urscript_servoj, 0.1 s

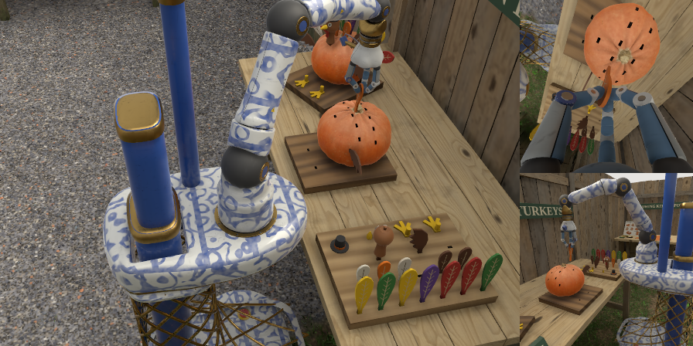R joints -50 27 -21 83 10 72 30, 463 290 321, -1 1 -100, 100 -3 -1, 1, tips 0 -11 145, 5 5 143, -5 5 143. Torso joints 516. Base. Camera -123 -958 1230, 16 72 -68, 98 -22 0
servoj([-0.8711, 0.4711, -0.3606, 1.4524, 0.1812, 1.2538, 0.5221])
rq_move(253)
set_thumb([0.000, -0.011, 0.145])
set_index([0.005, 0.005, 0.143])
set_middle([-0.005, 0.005, 0.143])
set_torso([0.516])
set_base([0.000, 0.000, 0.0000])

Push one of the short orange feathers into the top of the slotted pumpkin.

servoj([-0.8749, 0.4808, -0.3539, 1.4598, 0.1879, 1.2307, 0.5267])
rq_move(215)
set_thumb([0.000, 0.013, 0.129])
set_index([-0.019, -0.011, 0.121])
set_middle([0.020, -0.011, 0.121])
